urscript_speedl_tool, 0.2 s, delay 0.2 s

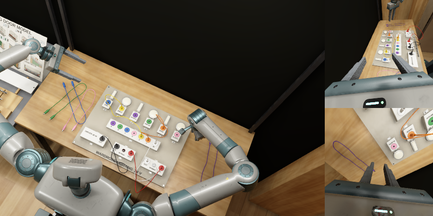R 345 1614 605, 15 99 6, -36 0 93, 37. L -257 1474 873, 80 59 -10, -12 0 -99, 99. Base. Camera 1751, 10 90 42, 99 -11 0

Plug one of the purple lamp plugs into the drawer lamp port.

speedl(in_tool([-0.078, -0.058, 0.042, -0.48, -0.66, -0.98]), a=5) # right
rq_move(182) # right
speedl(in_tool([0.000, 0.000, 0.000, 0.00, 0.00, 0.00]), a=5) # left
rq_move(57) # left
set_base([0.000, 0.000, 0.00])
